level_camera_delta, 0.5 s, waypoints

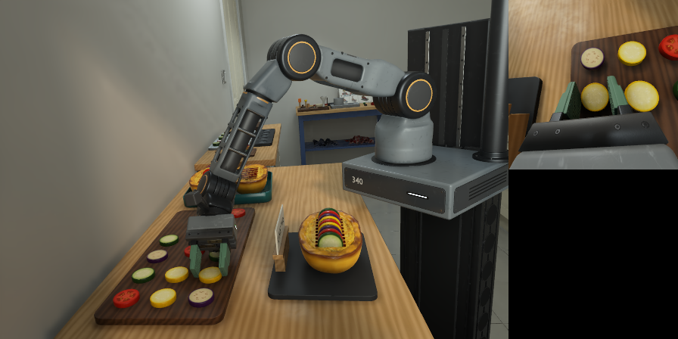R -123 366 645, -6 55 -83, -100 0 7, 45. Base. Camera 1253, -3 27 96, 100 10 0

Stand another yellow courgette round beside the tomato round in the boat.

R497465523519500498497 B500500500
